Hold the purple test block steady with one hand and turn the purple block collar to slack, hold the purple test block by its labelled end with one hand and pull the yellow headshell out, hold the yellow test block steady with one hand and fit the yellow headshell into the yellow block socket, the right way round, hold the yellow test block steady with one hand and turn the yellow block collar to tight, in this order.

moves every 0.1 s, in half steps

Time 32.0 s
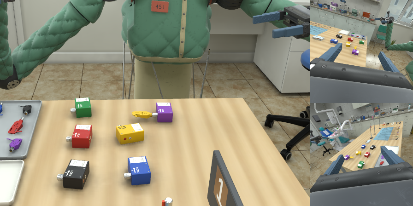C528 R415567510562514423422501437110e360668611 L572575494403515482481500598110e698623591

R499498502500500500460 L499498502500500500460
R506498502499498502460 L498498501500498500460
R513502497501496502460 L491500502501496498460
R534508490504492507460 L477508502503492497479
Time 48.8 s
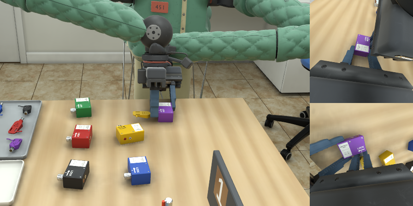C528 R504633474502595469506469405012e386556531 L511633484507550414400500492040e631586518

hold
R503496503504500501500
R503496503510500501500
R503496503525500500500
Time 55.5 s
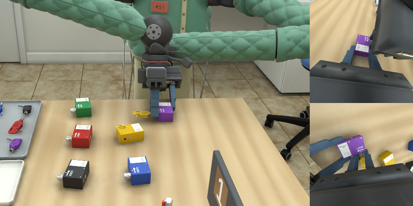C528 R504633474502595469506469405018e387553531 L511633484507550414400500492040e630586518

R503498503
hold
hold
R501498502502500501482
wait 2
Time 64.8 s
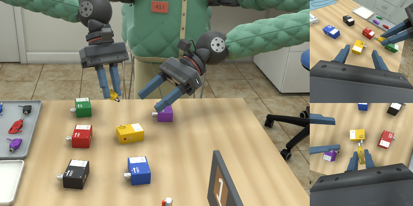C528 R478617467523587455413497450019e357558556 L499617459425550457450500587067e655566532

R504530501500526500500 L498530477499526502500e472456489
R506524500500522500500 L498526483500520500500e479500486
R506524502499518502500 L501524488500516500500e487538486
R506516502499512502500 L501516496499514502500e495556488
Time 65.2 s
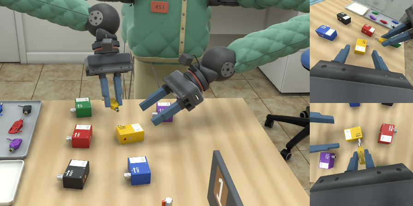C528 R478623467516587452407497463019e359559553 L499622455420550467462500593067e652563530

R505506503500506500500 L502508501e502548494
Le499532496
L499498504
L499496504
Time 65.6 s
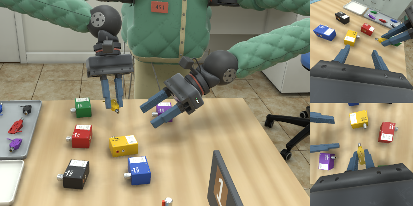C528 R479624467515587452406497465019e360559552 L499623455419550469464500593067e653566530

hold
R501498498 L501498498
R500496492500502500500 L498496491500502500500
R498496483500504500500 L494496482501504498500
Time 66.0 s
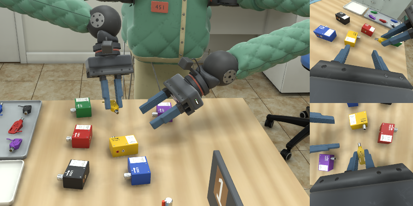C528 R478624466515587452406497466019e360560552 L499623453419550470465500594067e652568530

R497498472500506500500 L492498469501504498500
R495498472 L492500469498504499500
R497498481501504498500 L495500478
R500498492 L498498491
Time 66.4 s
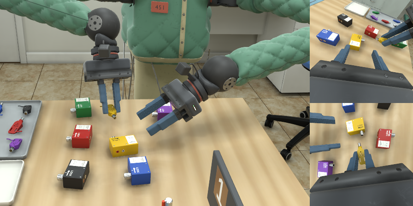C528 R478624460514587452405498468019e361560550 L497624448418550472467500595067e650574527

L500496500500500500500
hold
hold
hold
R501496496 L501496496500502500500
